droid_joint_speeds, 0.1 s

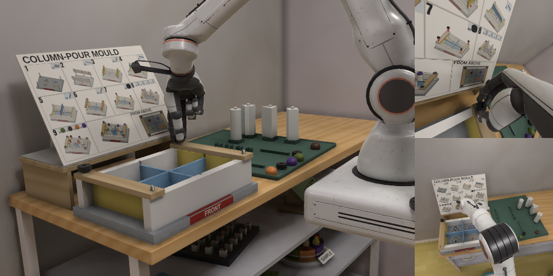R joints -15 17 110 -63 55 84, 642 40 130, 1 0 -100, 63 -77 0, 18, tips 15 47 175, 35 84 177, 8 87 178, -14 61 80, -31 59 72. Torso joints 572. Base. Camera -218 1007 426, 60 -77 -23, -79 -61 -4

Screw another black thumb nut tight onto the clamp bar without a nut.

[-0.01, 0.00, 0.01, -0.03, 0.01, 0.05, 0.98, -0.078, -0.154, 0.065, 0.024, 0.077, 0.031, 0.002, 0.091, 0.045, 0.000, 0.000, 0.000, 0.000, 0.000, 0.000, 0.000, 0.000, 0.000, 0.00]
